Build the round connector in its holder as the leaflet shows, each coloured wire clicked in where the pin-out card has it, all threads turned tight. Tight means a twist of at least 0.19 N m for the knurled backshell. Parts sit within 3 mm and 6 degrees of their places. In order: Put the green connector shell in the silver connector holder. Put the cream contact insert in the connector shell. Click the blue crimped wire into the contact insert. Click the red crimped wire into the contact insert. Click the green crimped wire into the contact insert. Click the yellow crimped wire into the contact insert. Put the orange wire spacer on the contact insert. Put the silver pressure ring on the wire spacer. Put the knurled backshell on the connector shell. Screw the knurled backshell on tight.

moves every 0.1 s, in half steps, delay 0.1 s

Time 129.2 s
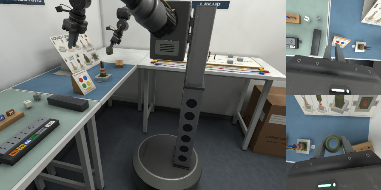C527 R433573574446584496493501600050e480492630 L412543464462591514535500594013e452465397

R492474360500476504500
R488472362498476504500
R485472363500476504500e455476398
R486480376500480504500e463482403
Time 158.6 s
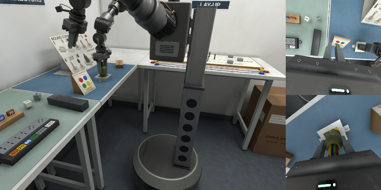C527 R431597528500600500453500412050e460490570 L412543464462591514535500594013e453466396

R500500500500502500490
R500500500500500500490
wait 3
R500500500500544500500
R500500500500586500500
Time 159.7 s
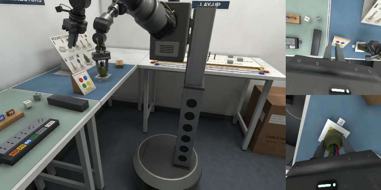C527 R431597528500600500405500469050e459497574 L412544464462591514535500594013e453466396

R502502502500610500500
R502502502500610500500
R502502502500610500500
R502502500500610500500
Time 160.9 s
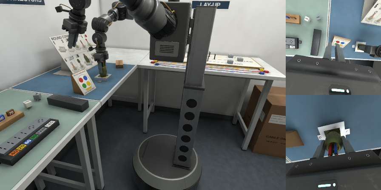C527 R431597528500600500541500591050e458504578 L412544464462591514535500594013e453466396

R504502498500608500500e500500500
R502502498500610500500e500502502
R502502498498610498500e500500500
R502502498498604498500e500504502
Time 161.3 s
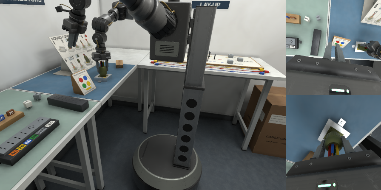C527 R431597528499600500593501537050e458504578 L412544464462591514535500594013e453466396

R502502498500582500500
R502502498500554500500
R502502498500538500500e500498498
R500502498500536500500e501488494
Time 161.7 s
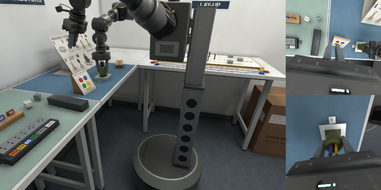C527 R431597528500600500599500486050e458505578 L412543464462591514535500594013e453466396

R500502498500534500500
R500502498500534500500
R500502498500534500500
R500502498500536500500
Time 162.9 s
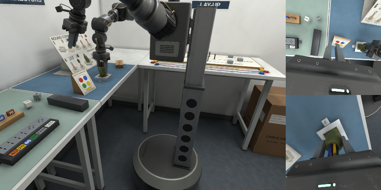C527 R431597528500600500586500449050e458506578 L412543464462591514535500594013e453466396

R500500498500524500500e501486494
R500500500500520500500
hold
R500500500500504500500
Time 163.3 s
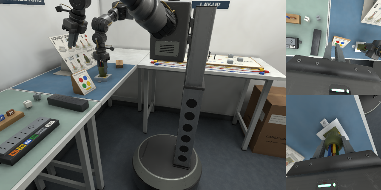C527 R431597528500600500581500441050e458504578 L412543464462591514535500594013e452466396

hold
hold
R500500500500502500515
hold
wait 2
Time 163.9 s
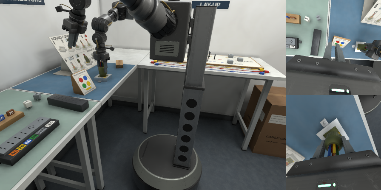C527 R431597528500600500580500440062e458504578 L412543464462591514535500594013e452466396

hold
hold
R500492500
R500476500
R500456500500500500505
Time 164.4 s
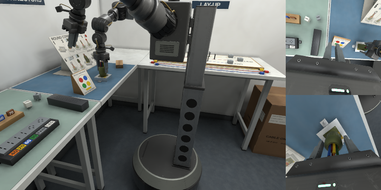C527 R431596528500600500580500440065e458503578 L412543464462591514535500594013e452466396

R500436500e508450501
R502422502500500500509e514430504
R502414504e518418498
R500418520e523420511
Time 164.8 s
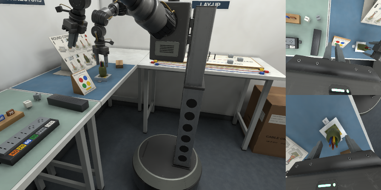C527 R431581529500600500580501440074e460490578 L412543464462591514535500594013e453466396

R495430546e524436535
R492442570e522454553
R491450581e523464563
R494464574e520474555
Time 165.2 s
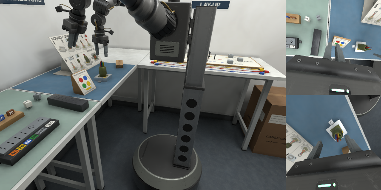C527 R430569538500600500580500440074e465479588 L412543464462591515535500594013e453466396

R494474554e516482538
R497484530e510488521
hold
hold
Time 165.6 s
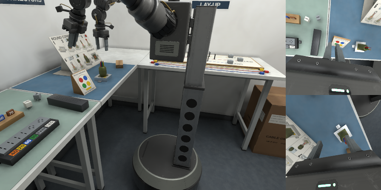C527 R429564548500600500580500440074e468476593 L412543464462591514535500594013e452466396

hold
hold
hold
hold
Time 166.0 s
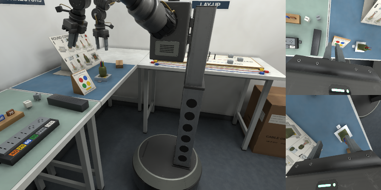C527 R429564548500600500580500440074e467477593 L412544464462591514535500594013e452466396

hold
hold
hold
hold
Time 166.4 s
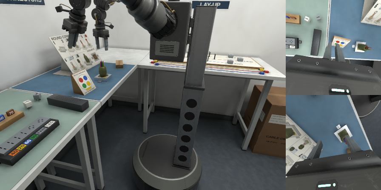C527 R429564548500600500580500440074e467477593 L412544464462591514535500594013e452466396

hold
hold
hold
hold
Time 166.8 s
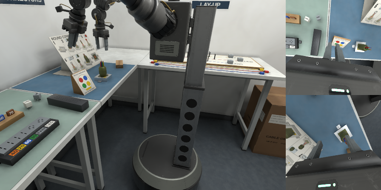C527 R429564548500600500580500440074e467477593 L412543464462591514535500594013e452466396

done
